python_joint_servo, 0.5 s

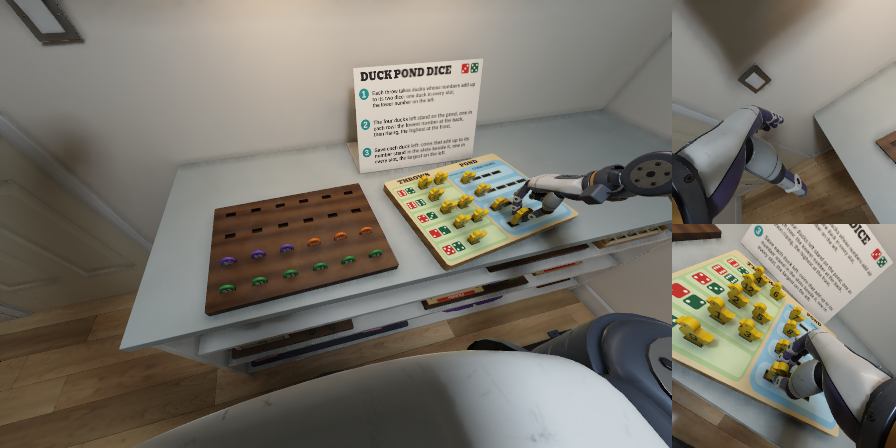R joints 84 114 -90 110 99 -48 -14, 366 -563 867, 0 0 -100, 99 10 0, 8, tips 15 34 124, 23 57 126, 6 57 125, -11 43 56, -22 42 51. L joints 119 49 -75 67 82 -96 17, 607 381 1218, 0 0 -100, -100 0 0, 96, tips 15 12 123, 21 -106 124, 4 -106 125, -13 -107 122, -28 -104 102. Torso joints 580. Base. Head -15 51. Camera 123 -19 1286, 61 -16 -78, -25 -97 0
right.servo_j([1.470, 1.998, -1.567, 1.917, 1.726, -0.842, -0.247])
right.gripper.move(0.008)
right.move_thumb(0.015, 0.034, 0.124)
right.move_index(0.023, 0.057, 0.126)
right.move_middle(0.006, 0.057, 0.125)
right.move_ring(-0.011, 0.043, 0.056)
right.move_little(-0.022, 0.042, 0.051)
left.servo_j([2.079, 0.859, -1.309, 1.177, 1.427, -1.681, 0.298])
left.gripper.move(0.096)
left.move_thumb(0.015, 0.012, 0.123)
left.move_index(0.021, -0.106, 0.124)
left.move_middle(0.004, -0.106, 0.125)
left.move_ring(-0.013, -0.107, 0.122)
left.move_little(-0.028, -0.104, 0.102)
torso.move(0.580)
base.move(0.000, 0.000, 0.000)
head.move(-0.255, 0.893)

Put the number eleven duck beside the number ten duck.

right.servo_j([1.456, 1.992, -1.599, 1.918, 1.706, -0.796, -0.230])
right.gripper.move(0.000)
right.move_thumb(0.016, 0.042, 0.122)
right.move_index(0.022, 0.052, 0.124)
right.move_middle(0.006, 0.054, 0.123)
right.move_ring(-0.011, 0.043, 0.055)
